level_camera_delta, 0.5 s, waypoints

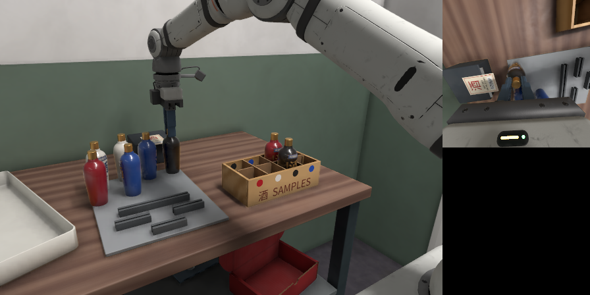R -139 235 797, 0 100 0, 40 0 -92, 20. Base. Camera 363, 0 33 94, 100 0 0

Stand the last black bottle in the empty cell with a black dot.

R515470492500520500480 B500500500
